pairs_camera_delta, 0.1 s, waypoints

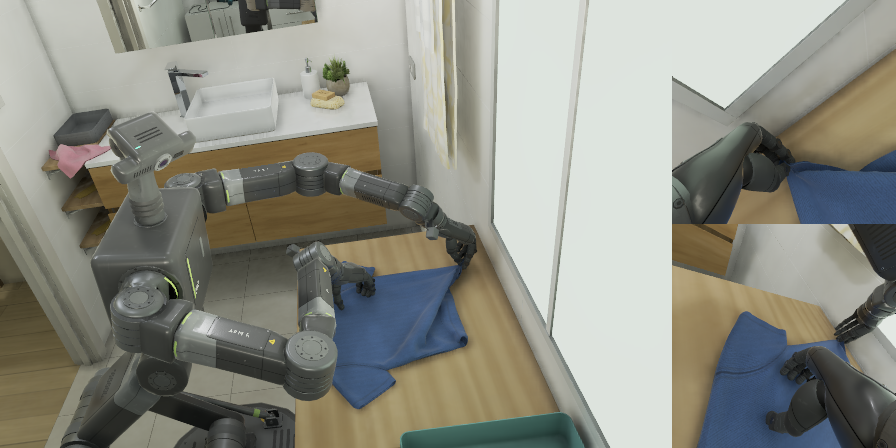R 39 189 1420, 14 82 56, 70 -48 53, 56, tips 15 11 125, 21 82 126, 4 83 125, -13 83 122, -28 84 109. L 329 102 1457, 14 82 55, -99 14 3, 0, tips 13 -48 121, 24 -53 126, 3 -54 125, -12 -47 122, -28 -50 109. Base. Camera 961, -14 -82 -55

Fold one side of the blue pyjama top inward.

R: position x=-1 y=+2 z=+1 rotation rx=-0.1 ry=+0.0 rz=+0.4 grip=+1 thumb thumb_x=+0 thumb_y=+0 thumb_z=+0 index index_x=+0 index_y=+0 index_z=+0 middle middle_x=-1 middle_y=+0 middle_z=+0 ring ring_x=+0 ring_y=+0 ring_z=+0 little little_x=+0 little_y=+0 little_z=+0 | L: position x=+5 y=+0 z=+0 rotation rx=-0.2 ry=+0.0 rz=-0.2 thumb thumb_x=+6 thumb_y=-21 thumb_z=-12 index index_x=-4 index_y=+18 index_z=-9 middle middle_x=+2 middle_y=+9 middle_z=-4 ring ring_x=+0 ring_y=+0 ring_z=+0 little little_x=+0 little_y=+0 little_z=+0 | base forward=+0 left=+0 turn_left=+0.0
